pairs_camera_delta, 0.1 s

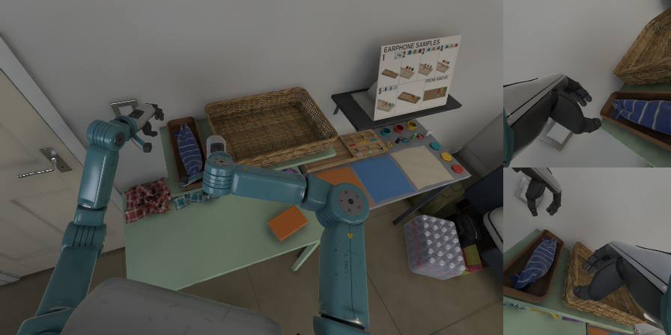R -108 -30 757, -8 26 96, -5 -96 26, 40, tips 15 19 124, 21 74 126, 4 75 126. L -317 -142 836, 4 19 98, -22 96 -17, 39, tips 15 -20 124, 21 -74 125, 4 -74 125. Base. Camera 1095, 6 -58 -81

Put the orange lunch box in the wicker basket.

R: position x=+1 y=+0 z=+1 rotation rx=+0.0 ry=-0.1 rz=+0.0 grip=+1 thumb thumb_x=+0 thumb_y=+1 thumb_z=+0 index index_x=+0 index_y=-1 index_z=+0 middle middle_x=+0 middle_y=-1 middle_z=+0 | L: position x=+1 y=+0 z=+1 rotation rx=-0.1 ry=-0.1 rz=+0.0 thumb thumb_x=+0 thumb_y=+0 thumb_z=+0 index index_x=+0 index_y=+0 index_z=+0 middle middle_x=+0 middle_y=+0 middle_z=+0 | base forward=+17 left=-57 turn_left=+5.2
